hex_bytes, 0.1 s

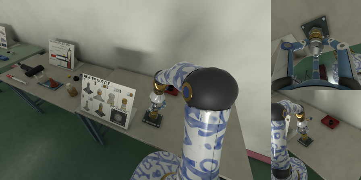R 131 600 433, 0 100 1, 28 1 -96, 41, tips 0 -28 146, 25 14 146, -24 14 146. Base. Camera 752, 0 71 70, 100 0 0

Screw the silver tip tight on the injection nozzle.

8058048007FD7FE730B4780080080080E8057FE7F48097FD800800800
